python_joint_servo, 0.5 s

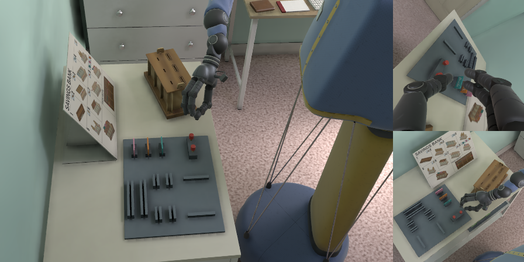R joints 64 47 -97 132 -21 -25 95, 525 91 951, 21 79 -58, 56 39 73, 23, tips 0 -24 177, 15 22 178, -15 22 178. Torso joints 790. Camera 466 1281 2110, 3 -69 -73, -99 -10 6
arm.servo_j([1.117, 0.812, -1.690, 2.312, -0.367, -0.432, 1.660])
arm.gripper.move(0.023)
arm.move_thumb(0.000, -0.024, 0.177)
arm.move_index(0.015, 0.022, 0.178)
arm.move_middle(-0.015, 0.022, 0.178)
torso.move(0.790)

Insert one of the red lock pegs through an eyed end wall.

arm.servo_j([0.903, 0.768, -1.671, 2.263, -0.138, -0.487, 1.934])
arm.gripper.move(0.024)
